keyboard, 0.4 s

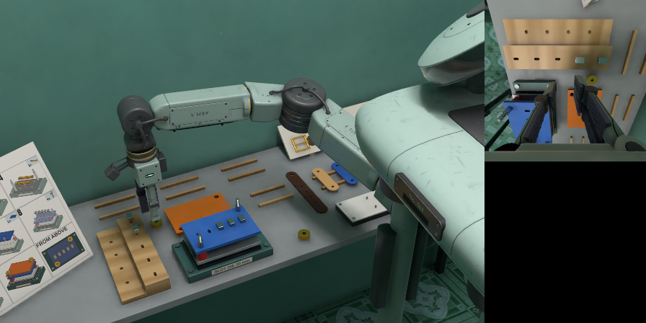R -250 875 1100, 1 100 -1, -40 1 91, 31. Base. Camera 1774, -3 57 82, 100 5 0

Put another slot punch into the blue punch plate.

> a44 f29 w9
